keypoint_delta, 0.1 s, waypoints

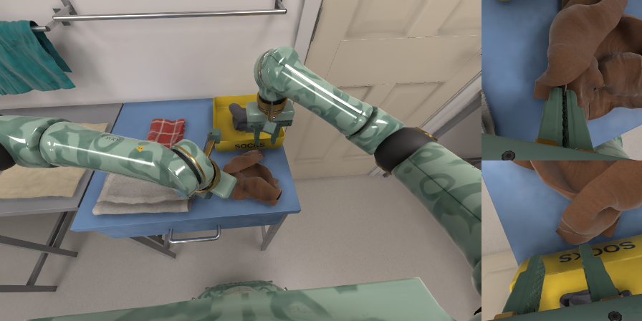R 71 406 357, -1 100 0, -100 -1 -8, 38. L -45 433 233, 21 90 37, 87 0 -49, 2. Base. Head -5 55. Camera 1281, 0 82 57, 100 0 0

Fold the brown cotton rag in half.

R500501499500501500500501501 L500500500496500502504500497 B500500500
